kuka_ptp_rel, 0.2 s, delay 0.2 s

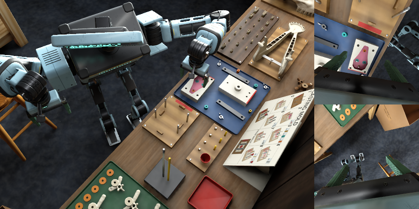R joints 30 131 36 109 138 -98 38, 380 -322 279, 0 0 -100, 0 -100 0, 110. L joints 146 69 -85 126 111 -105 2, 390 312 132, 0 0 -100, -85 -52 0, 110. Torso joints 279. Base. Camera 1021 -187 1201, -47 22 -85, 45 89 -1

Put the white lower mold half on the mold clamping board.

R: PTP_REL {A1 -0.06, A2 -0.04, A3 -0.04, A4 -0.05, A5 -0.06, A6 0.00, A7 -0.07}
L: PTP_REL {A1 -2.25, A2 3.61, A3 -0.76, A4 1.36, A5 -2.62, A6 1.42, A7 -3.74}
